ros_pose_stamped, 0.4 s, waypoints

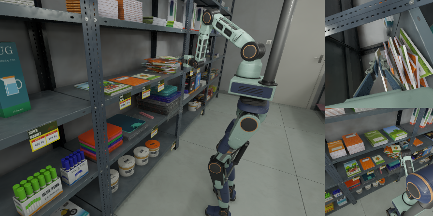R 655 -346 1074, 88 -48 2, 2 0 -100, 5. Base. Camera -39 1193 1263, 44 -82 -38, -87 -49 5
pose: {position: {x: 0.6551, y: -0.3459, z: 1.0739}, orientation: {x: -0.356, y: 0.604, z: -0.613, w: 0.364}}
gripper: {position: 0.0048}
base: {forward: 0.0000, left: 0.0000, turn_left: 0.000}

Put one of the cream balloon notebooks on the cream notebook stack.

pose: {position: {x: 0.6280, y: -0.1838, z: 1.0761}, orientation: {x: -0.418, y: 0.561, z: -0.570, w: 0.431}}
gripper: {position: 0.0000}
base: {forward: 0.0001, left: -0.0001, turn_left: 0.000}
